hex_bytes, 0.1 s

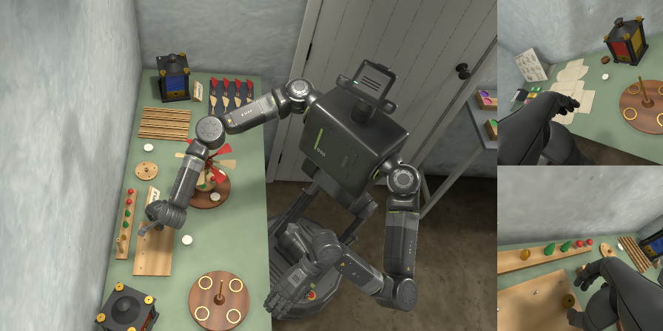R -188 1461 753, 0 100 0, -59 0 81, 36, tips 15 22 124, 24 72 125, 7 73 125, -10 41 66, -21 39 59. L 222 1235 431, 0 100 0, 74 0 67, 96, tips 15 12 123, 21 -106 124, 4 -106 125, -13 -107 122, -28 -104 102. Base. Camera 1521, 8 81 57, 99 -10 0

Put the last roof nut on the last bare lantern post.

7F78058038008008009FC800800800800800800800800800800800800800800800800800800800800800000800800800800800800800800800800800800800800800800800800
